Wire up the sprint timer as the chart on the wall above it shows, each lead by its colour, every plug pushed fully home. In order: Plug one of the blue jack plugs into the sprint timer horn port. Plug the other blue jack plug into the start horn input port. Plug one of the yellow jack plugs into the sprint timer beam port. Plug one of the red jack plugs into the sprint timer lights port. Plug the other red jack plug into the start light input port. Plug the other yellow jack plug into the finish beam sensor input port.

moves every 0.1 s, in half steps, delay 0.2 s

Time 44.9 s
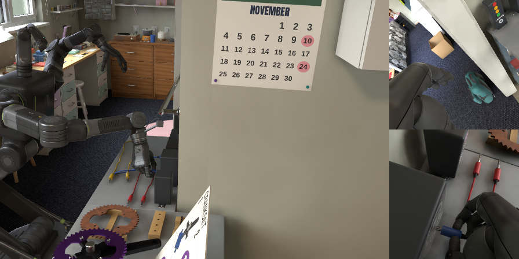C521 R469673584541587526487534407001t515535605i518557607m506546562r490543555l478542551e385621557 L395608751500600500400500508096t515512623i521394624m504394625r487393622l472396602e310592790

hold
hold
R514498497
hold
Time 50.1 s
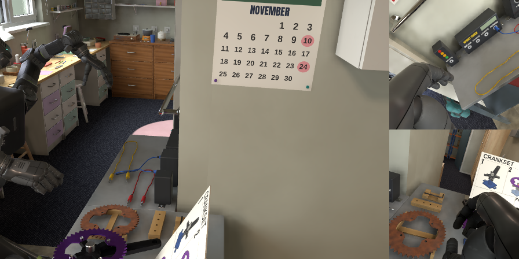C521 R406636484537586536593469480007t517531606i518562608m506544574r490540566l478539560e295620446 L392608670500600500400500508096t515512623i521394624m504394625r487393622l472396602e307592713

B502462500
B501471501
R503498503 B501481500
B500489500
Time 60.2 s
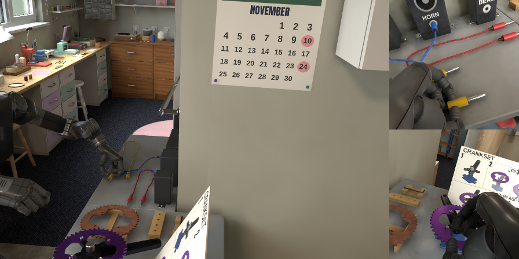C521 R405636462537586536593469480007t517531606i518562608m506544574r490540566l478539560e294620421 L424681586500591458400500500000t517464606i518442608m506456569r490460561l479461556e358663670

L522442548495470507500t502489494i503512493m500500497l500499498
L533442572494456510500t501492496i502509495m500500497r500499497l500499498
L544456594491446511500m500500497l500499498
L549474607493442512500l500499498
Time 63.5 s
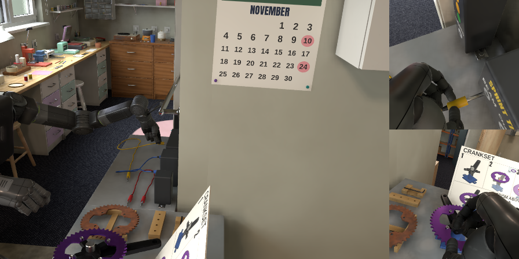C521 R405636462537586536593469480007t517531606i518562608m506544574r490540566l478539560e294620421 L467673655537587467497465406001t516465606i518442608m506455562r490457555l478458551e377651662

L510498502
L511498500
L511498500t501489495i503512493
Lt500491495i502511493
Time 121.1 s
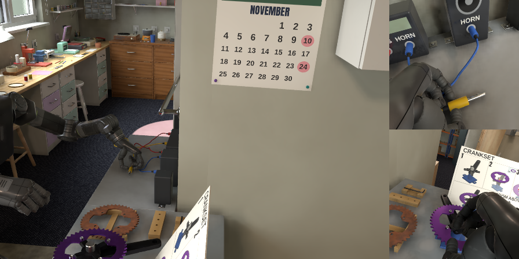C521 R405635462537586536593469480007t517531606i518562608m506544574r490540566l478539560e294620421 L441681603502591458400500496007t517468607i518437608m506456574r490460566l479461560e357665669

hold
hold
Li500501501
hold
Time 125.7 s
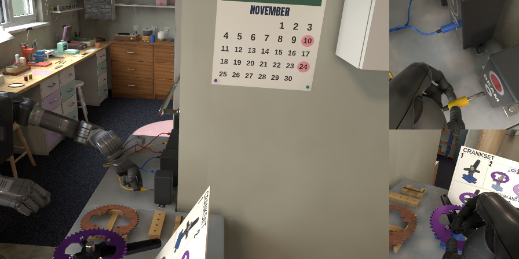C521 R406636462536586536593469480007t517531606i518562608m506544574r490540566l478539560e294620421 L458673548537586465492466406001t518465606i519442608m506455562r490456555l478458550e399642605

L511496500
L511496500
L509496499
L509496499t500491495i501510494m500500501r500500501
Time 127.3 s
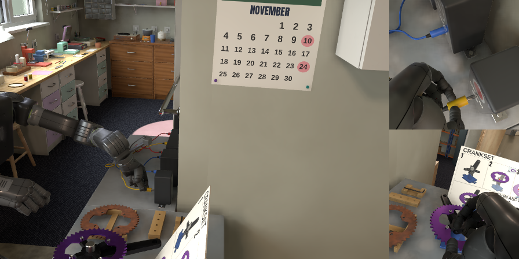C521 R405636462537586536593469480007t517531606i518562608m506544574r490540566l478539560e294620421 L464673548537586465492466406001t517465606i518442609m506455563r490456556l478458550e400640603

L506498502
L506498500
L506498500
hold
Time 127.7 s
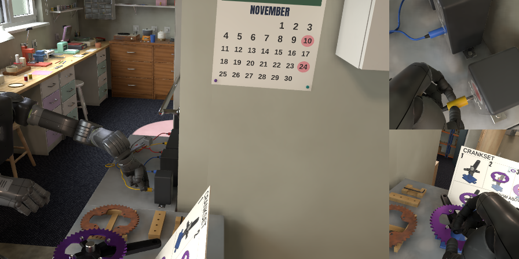C521 R405636462537586536593469480007t517531606i518562608m506544574r490540566l478539560e294620421 L464673548537586465492466406001t517465606i518442609m506455563r490456556l478458550e400640602

L508498501
hold
L510498502
L513498501
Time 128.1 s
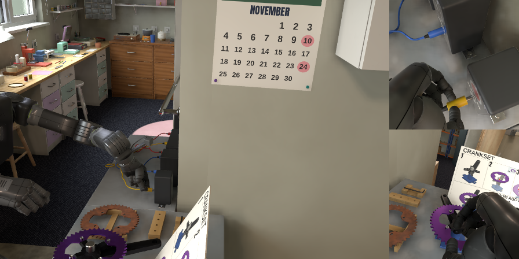C521 R405635462537586536593469480007t517531606i518562608m506544574r490540566l478539560e294620421 L465673548537586465492466406001t517464606i518442609m506455563r490456556l478458550e400640602

L514498502
L515498500
L517498500
L517498500
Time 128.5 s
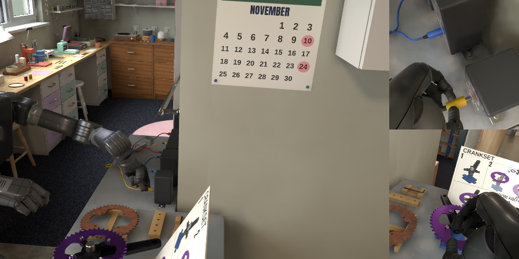C521 R405635462537586536593469480007t517531606i518562608m506544574r490540566l478539560e294620421 L465673548537586466492466406001t516464606i518442609m506455563r490456556l478458550e400639601

L515498500
L514498502t505483490i504518487
L514498502
L513498501
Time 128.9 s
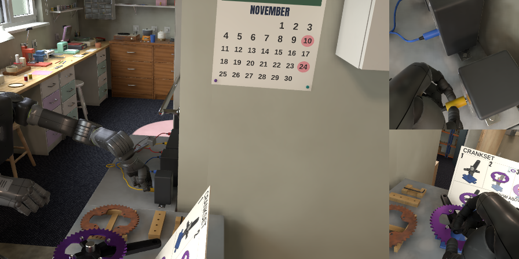C521 R405635462537586536593469480007t517531606i518562608m506544574r490540566l478539560e294620421 L468673548537586465492466406001t516464606i518442609m506455563r490456556l478458550e400638600

L515498500
hold
L515498500499502497500
L514498502
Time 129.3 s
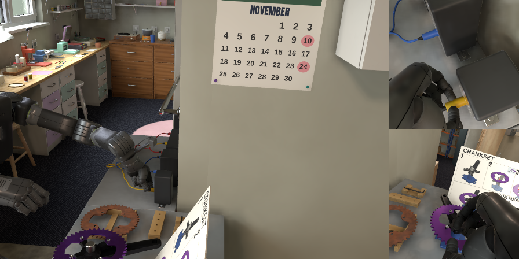C521 R405635462537586536593469480007t517531606i518562608m506544574r490540566l478539560e294620421 L468673548537586466492466406001t516464606i518442609m506455563r490456556l478458550e400638599

hold
hold
L508498501500500500500t502491496i502510495
L502498501t500501500i500501500
L499498502i500499500
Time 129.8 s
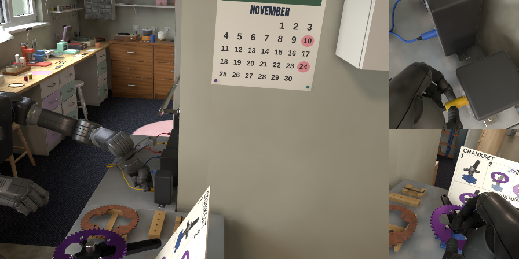C521 R405635462537586536593469480007t517531606i518562608m506544574r490540566l478539560e294620421 L468673547537586465491466406001t515464606i518442609m506455563r490456556l478458550e400638600

L499498502t500502500i500498500
L497492503t500502500i500498500
L491484505t500504502i499498500
L475468509500506500500t500502500i499498499
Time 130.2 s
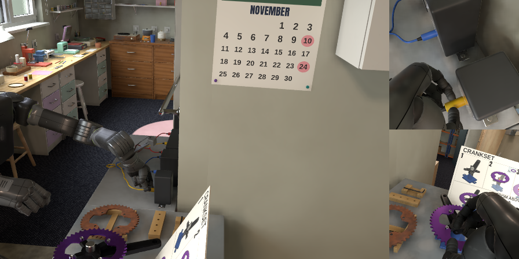C521 R406636462536586536593469480007t517531606i518562608m506544574r490540566l478539560e294620421 L468673547538586465491466406003t515466606i518440609m506455563r490456556l478458550e400638600

L455456514500512500500t501500500i500497500m500500502r500501501l500501501e507492542
L432444520500522500500t502500499i500499499m500501506r500500503l501503503e511478569
L413436527500528500500t502500500m500502507r500501504l500501504e512458587
L402430534500532500500m500501507r500504505l501502504e508436596
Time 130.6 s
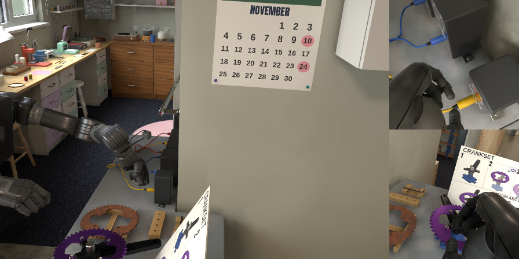C521 R406636462536586536593469480007t517531606i518562608m506544574r490540566l478539560e294620421 L460665549535586462484466407007t516468606i518437609m506455565r490457557l478459552e401637608

L401428537499534502500m500500505r500502506l501501505e501414598
L404430539501534503500m500500502r500500503l501501504e494404588
L411434539501532503500t500501500m500500502r500499503l500500503e486402581
L431448530501526503500m500500502r500500502e484422560
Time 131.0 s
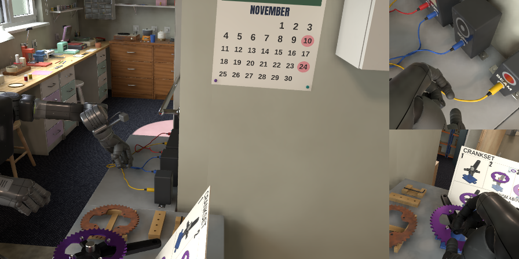C521 R405636462537586536593469480007t517531606i518562608m506544574r490540566l478539560e294620421 L443653555528585456466466412006t517468606i518437608m506457572r490460563l479461557e402627623

L454462522500518504500l500500502e485442541
L478480512e492468520
L491492507499504502500
hold
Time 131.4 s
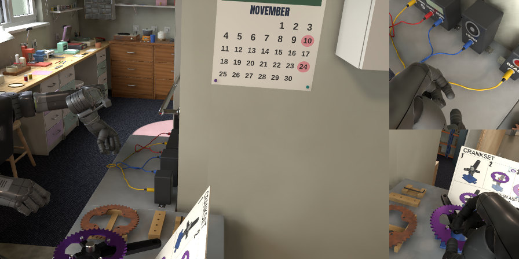C521 R405636462537586536593469480007t517531606i518562608m506544574r490540566l478539560e294620421 L431643560520586453453466418007t517469606i518437608m506457574r490459565l478461559e399611636

hold
hold
hold
hold
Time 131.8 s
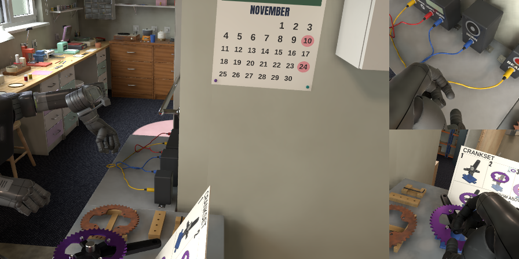C521 R405636462537586536593469480007t517531606i518562608m506544574r490540566l478539560e294620421 L430643560519586453452466419007t517469606i518437608m506457574r490459566l478461560e399609638

hold
hold
hold
hold
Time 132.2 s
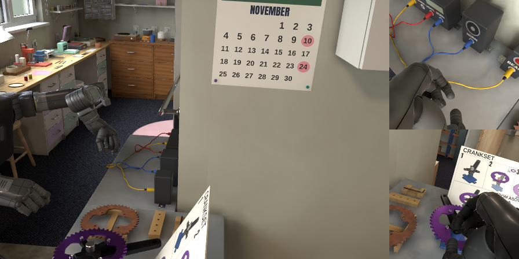C521 R405636462537586536593469480007t517531606i518562608m506544574r490540566l478539560e294620421 L430643560519586453452466419007t517469606i518437608m506457574r490459566l478461560e399609638

hold
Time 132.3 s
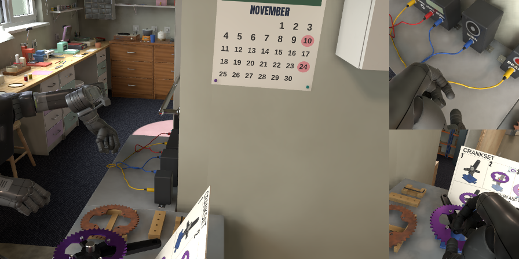C521 R405636462537586536593469480007t517531606i518562608m506544574r490540566l478539560e294620421 L430643560519586453452466419007t517469606i518437608m506457574r490459566l478461560e399609638

hold
hold
hold
L499498502
done
